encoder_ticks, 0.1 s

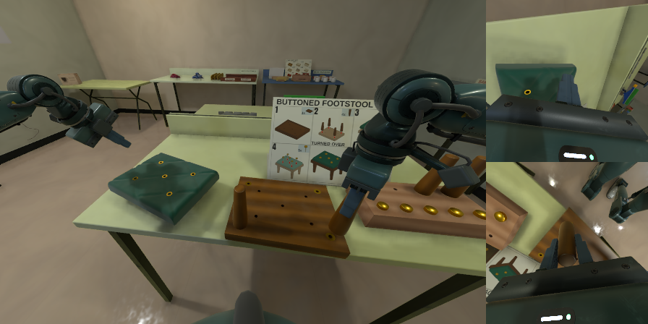R joints 113 57 -92 125 -69 98 -159, 345 -210 942, 0 -1 -100, -74 67 -1, 30. L joints 96 68 -80 85 -85 73 -98, 568 393 954, 48 -23 -84, 76 -36 54, 0. Torso joints 257. Base. Camera 118 3 1202, 82 2 -57, 3 -100 0
3337,2695,1005,3466,1258,3165,240,30,3136,2816,1142,3010,1085,2884,929,0,257,0,0,2048

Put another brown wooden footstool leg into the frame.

3335,2687,996,3483,1255,3143,199,1,3134,2817,1142,3011,1086,2881,928,0,258,0,0,2048
